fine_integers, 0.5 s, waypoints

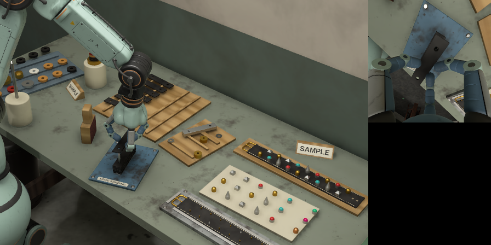R 227 -284 85, -2 14 -99, 33 -93 -14, 24, tips 0 -26 133, 13 10 131, -14 9 131. Base. Camera -756 -1236 1133, 65 49 -58, 62 -78 2
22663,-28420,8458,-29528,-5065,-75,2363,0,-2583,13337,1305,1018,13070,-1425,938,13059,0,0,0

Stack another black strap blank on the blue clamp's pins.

22642,-28410,4820,-29573,-5056,-53,2070,0,-2372,13230,1331,933,13119,-1452,850,13126,-7,3,0
